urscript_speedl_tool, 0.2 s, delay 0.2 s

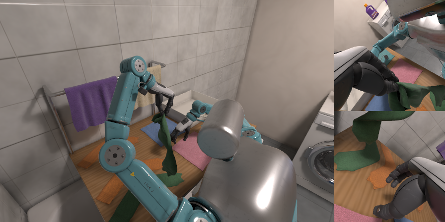R 67 639 736, -15 99 -8, -87 -17 -47, 55, tips 15 12 124, 21 82 125, 4 82 125. L -12 351 574, 0 100 0, -90 0 -44, 0, tips 14 -38 125, 21 -49 125, 4 -49 125. Base. Camera 762, -1 51 86, 100 1 0

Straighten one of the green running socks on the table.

speedl(in_tool([0.000, 0.000, 0.000, 0.00, 0.00, 0.00]), a=5) # right
rq_move(108) # right
set_thumb([0.000, 0.000, 0.000]) # right
set_index([0.000, 0.000, 0.000]) # right
set_middle([0.000, 0.000, 0.000]) # right
speedl(in_tool([-0.021, -0.075, -0.002, 0.00, 0.00, 0.17]), a=5) # left
rq_move(255) # left
set_thumb([0.000, 0.000, 0.000]) # left
set_index([0.000, 0.000, 0.000]) # left
set_middle([0.000, 0.000, 0.000]) # left
set_base([0.000, 0.000, 0.00])
